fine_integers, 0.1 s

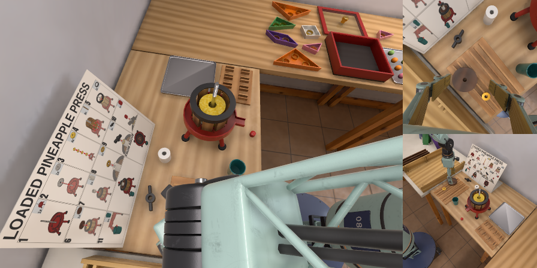R 724 59 101, -1 -3 -100, -75 -66 2, 122. Base. Camera 746 74 680, -2 -45 -89, -99 -12 8
72388,5942,10095,28390,-12783,68,12212,0,0,0

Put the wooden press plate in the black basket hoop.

72893,7798,8295,28411,-13395,64,12212,-11,7,0
